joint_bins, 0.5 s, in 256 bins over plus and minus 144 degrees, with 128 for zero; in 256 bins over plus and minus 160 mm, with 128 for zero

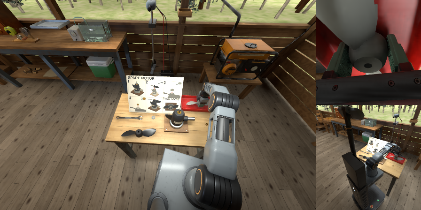R joints 0 67 59 0 54 -104, 658 2 30, 1 0 -100, -97 -24 -1, 57. Torso joints 512. Base. Head 17 53. Camera 11 188 752, 57 18 -80, 29 -96 0

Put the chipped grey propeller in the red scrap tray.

128 129 127 128 127 128 127 128 128 128 128 128 128
